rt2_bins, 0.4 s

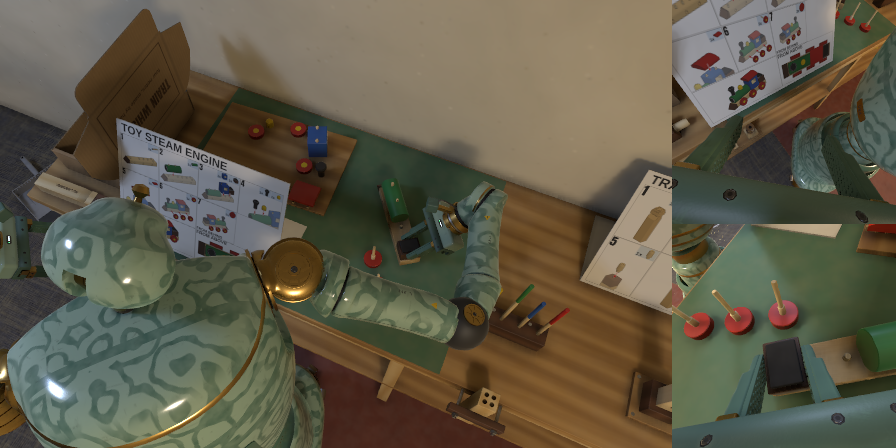R 157 -533 56, 16 68 -72, 98 -22 1, 37. L 368 145 218, -5 -71 -70, -100 7 -1, 84. Base. Camera -233 -185 1131, 42 -18 -89, -40 -91 -1

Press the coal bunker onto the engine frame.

0 128 128 126 128 128 128 192 128 128 128 128 128 128 60 128 128 128
